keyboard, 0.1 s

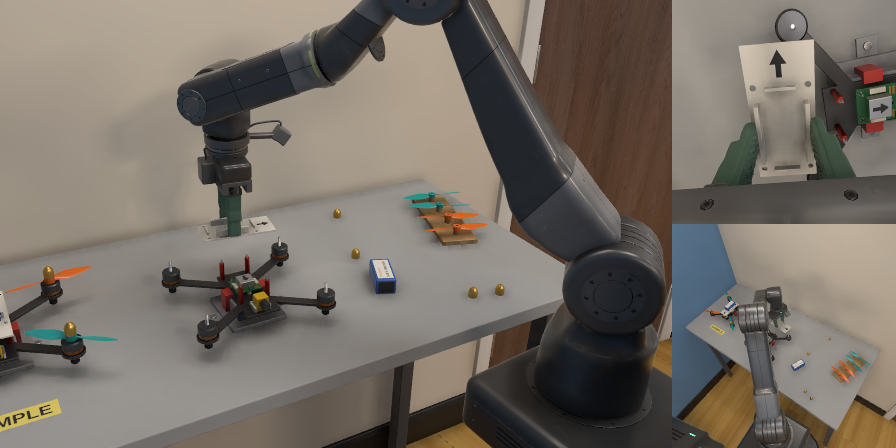R -158 520 1035, -1 100 1, 38 1 -93, 42. Camera 624, 1 45 89, 100 -3 0

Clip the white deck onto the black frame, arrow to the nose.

> d4 r2 s11 e11 x10
